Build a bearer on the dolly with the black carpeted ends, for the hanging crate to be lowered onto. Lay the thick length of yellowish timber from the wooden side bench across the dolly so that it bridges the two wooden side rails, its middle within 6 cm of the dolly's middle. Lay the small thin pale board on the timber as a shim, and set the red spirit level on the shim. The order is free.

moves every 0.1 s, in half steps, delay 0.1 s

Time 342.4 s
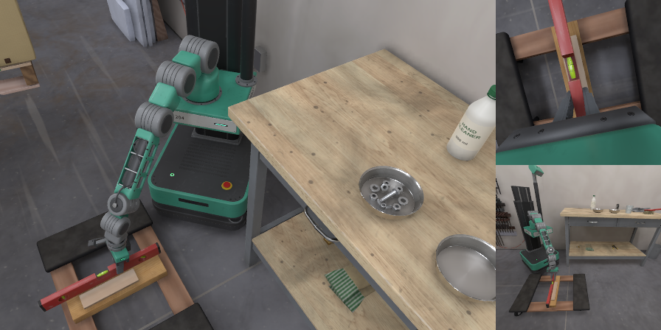C548 R390856434486599491445500584022e430727502

R499534498e502534499
R500534500e502532499
R499530498e500528497
R500532500e500530497
R499528498e500526497
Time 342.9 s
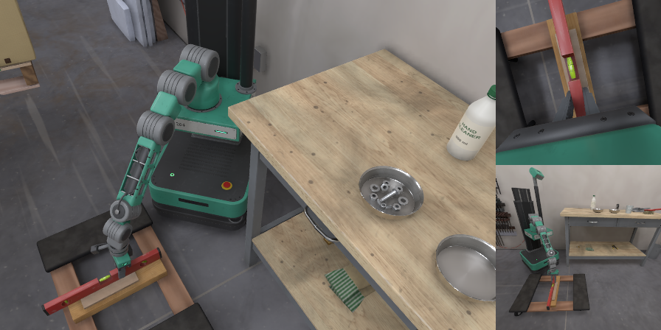C548 R390865434486599491445500584022e430736502

R499522498e499518496
R499510498
hold
Re500496497
hold
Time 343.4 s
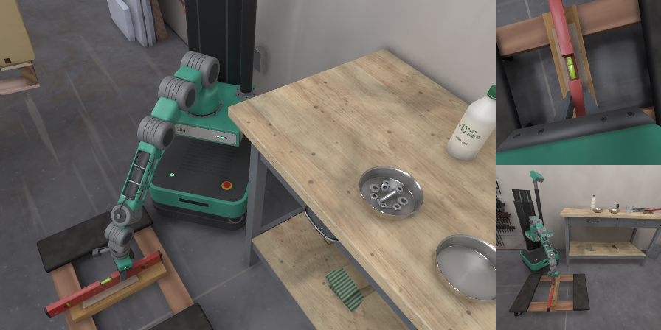C548 R390870434486599491445500584022e430740502

hold
hold
R500508500
R500516500
R500518500
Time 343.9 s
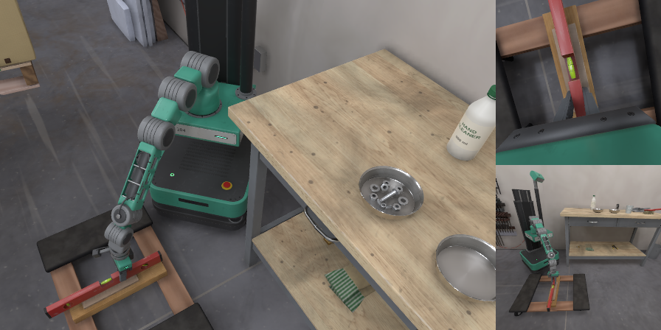C548 R390871434486599491445500584022e430741502

R499512498498500501528
hold
hold
hold
hold
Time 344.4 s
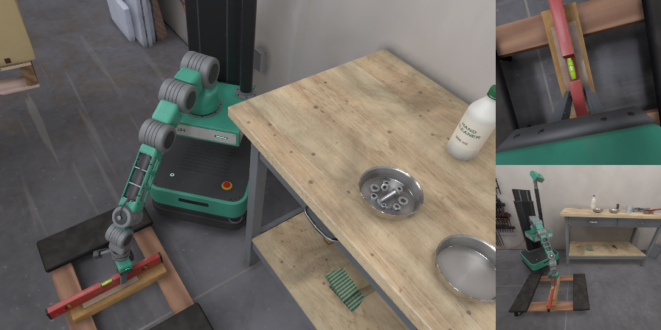C548 R389873433486598490445500584037e430744502

hold
hold
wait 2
R500482500500500500540
R500460500500500500540
R499426498500500500540
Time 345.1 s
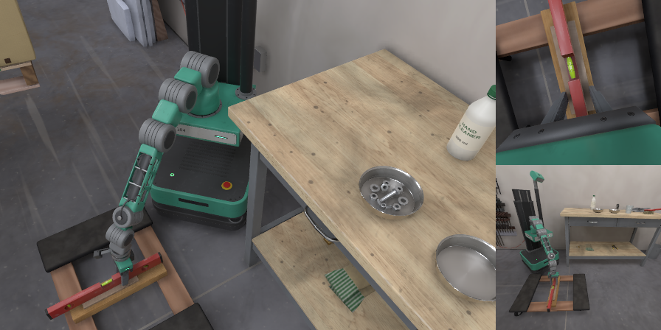C548 R390873434485598490445500584050e430743502

R504406505502500499540
R508388514502500499540
R517390532502500499540
R525398549502500499540
R529412558503500500537
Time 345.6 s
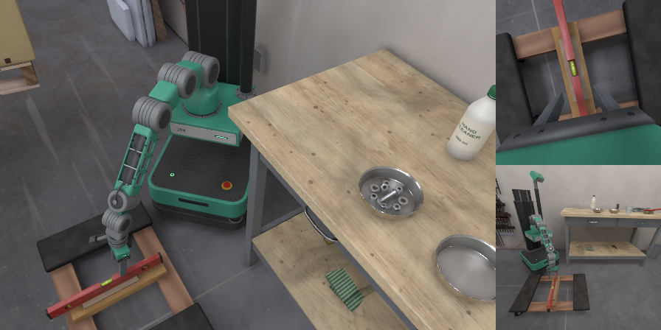C548 R391850436485598490445501584073e430716501

R527436552
R519456538
R510480520
R503492508
hold
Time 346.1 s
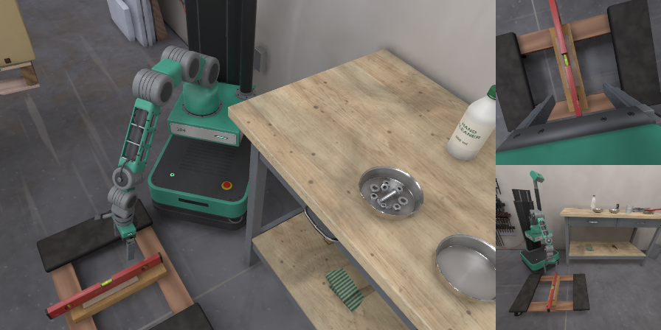C548 R396835447485598490445500583110e433696506

hold
hold
hold
hold
hold
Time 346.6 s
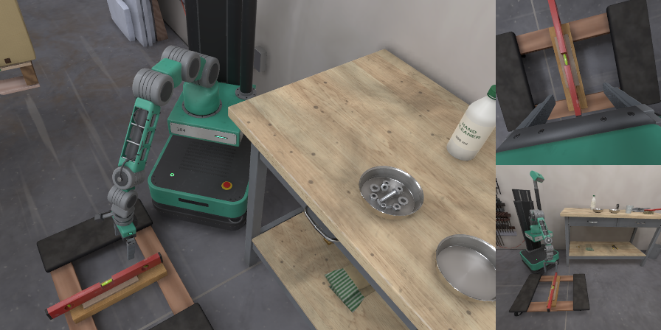C548 R396835447485598491445500584110e433696506

hold
hold
hold
hold
hold
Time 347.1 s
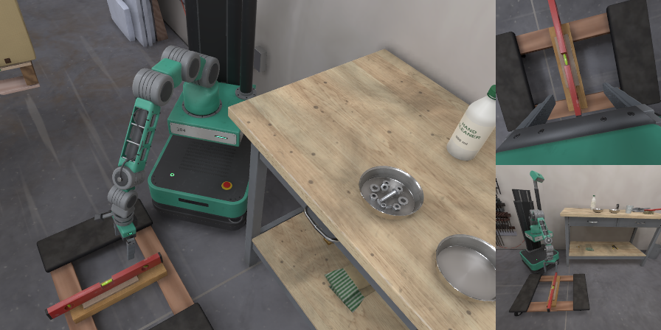C548 R396835447485598491445500584110e433696506

done
